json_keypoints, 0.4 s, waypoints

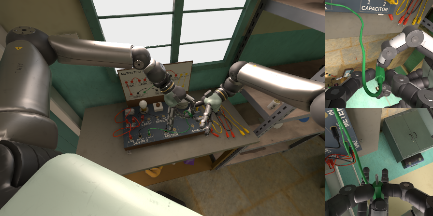R 488 37 214, -68 57 -46, -72 -61 32, 9, tips 0 -15 128, 23 98 133, 0 11 131, -23 96 135. L 490 49 232, -2 -68 -73, 64 -57 51, 10, tips 0 16 145, 23 -103 129, 0 -11 148, -23 -103 129. Base. Head 22 50. Camera 128 30 684, 59 24 -77, 38 -93 0
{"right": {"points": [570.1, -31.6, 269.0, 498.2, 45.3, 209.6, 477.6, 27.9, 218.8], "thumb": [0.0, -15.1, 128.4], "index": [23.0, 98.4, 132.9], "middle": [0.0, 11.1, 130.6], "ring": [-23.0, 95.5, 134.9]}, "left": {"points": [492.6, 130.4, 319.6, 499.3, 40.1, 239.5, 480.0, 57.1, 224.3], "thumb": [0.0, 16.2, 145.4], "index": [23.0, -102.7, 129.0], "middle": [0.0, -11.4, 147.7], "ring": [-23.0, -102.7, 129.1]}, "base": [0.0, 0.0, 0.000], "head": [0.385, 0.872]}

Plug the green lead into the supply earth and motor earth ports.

{"right": {"points": [570.1, -31.6, 269.2, 495.1, 42.7, 211.2, 480.7, 30.5, 217.7], "thumb": [0.0, -12.4, 126.6], "index": [23.0, 98.2, 133.3], "middle": [0.0, 5.8, 128.1], "ring": [-23.0, 95.4, 134.6]}, "left": {"points": [492.7, 130.3, 319.5, 496.2, 42.7, 236.8, 483.4, 54.1, 226.6], "thumb": [0.0, -15.1, 128.2], "index": [23.0, -95.4, 135.1], "middle": [0.0, 30.2, 117.9], "ring": [-23.0, -95.5, 135.1]}, "base": [-0.1, 0.0, 0.000]}
